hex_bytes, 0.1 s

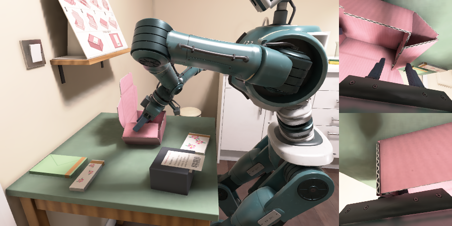R -117 414 959, -63 77 4, -8 -1 -100, 13. L -128 350 762, -64 76 8, -8 4 -100, 56. Base. Camera 1217, -1 37 93, 100 2 0

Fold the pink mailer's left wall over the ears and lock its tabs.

800800800800800800E337F78107EF8A980675C7F5800800800
